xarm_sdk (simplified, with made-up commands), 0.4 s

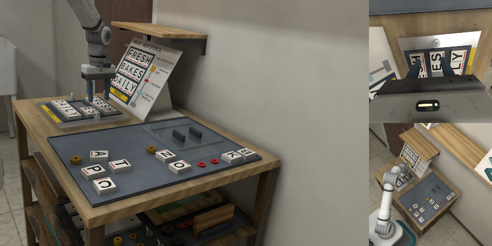R 560 317 86, 0 1 -100, -100 3 0, 51. Base. Camera 72 -747 434, 61 71 -35, 78 -62 9
arm.set_servo_cartesian([559.7, 317.1, 85.6, -179.8, 0.4, -91.5])
arm.set_gripper_position(394)
base.move(0.0, 0.0, 0.0)

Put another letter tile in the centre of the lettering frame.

arm.set_servo_cartesian([604.1, 203.6, 89.8, -179.9, -0.1, -91.0])
